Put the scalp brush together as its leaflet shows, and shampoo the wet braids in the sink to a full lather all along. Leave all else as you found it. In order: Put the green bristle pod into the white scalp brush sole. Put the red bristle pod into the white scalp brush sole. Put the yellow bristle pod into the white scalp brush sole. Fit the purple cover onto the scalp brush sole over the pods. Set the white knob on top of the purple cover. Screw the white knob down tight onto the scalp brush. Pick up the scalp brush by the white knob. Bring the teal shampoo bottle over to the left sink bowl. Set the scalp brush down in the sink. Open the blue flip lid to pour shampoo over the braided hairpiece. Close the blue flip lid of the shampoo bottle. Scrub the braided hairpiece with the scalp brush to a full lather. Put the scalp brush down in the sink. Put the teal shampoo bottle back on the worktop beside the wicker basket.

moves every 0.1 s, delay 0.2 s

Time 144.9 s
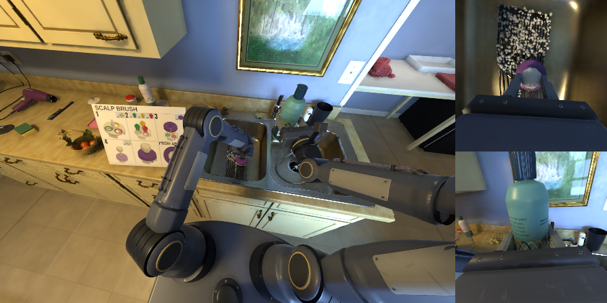C553 R554590360488500599599500512060e584535251 L522691385504595532599500485041e482575332 E510553

L497494486499501499500
L496488475
L497494477500501500500
L497507485e512498494
L496510481500501500500e514498492
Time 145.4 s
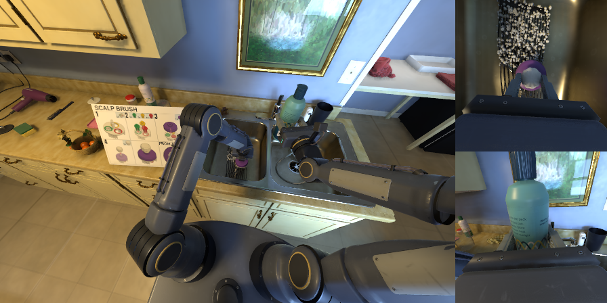C553 R554590360488500599599500512060e584535251 L522689380506595531599499484041e482571329 E510553

L496504478e512493489
L499501495e501501500
L502501516
L499501505
L496501483500501500500
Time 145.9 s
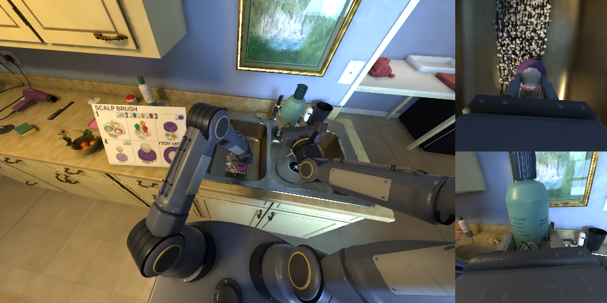C553 R554590360488500599599500512060e584535252 L521691375505595531599500483041e487569326 E510553

L499501493500500500500
L502501514
L499501505
L496501483500501500500
L499501492500501500500
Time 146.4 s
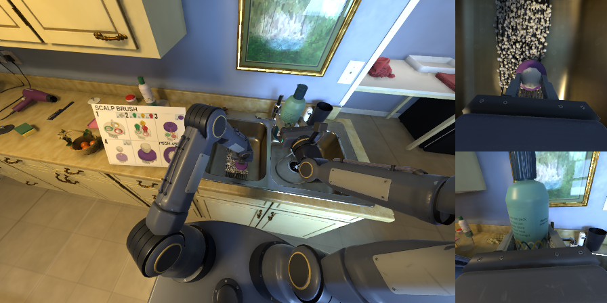C553 R554590360488500599599500512060e584535251 L521691377505595531599500483041e485571328 E510553

L502501514499499500500
L500501508499499500500
L497500484500501499500
L495493467
L495488467500502500500
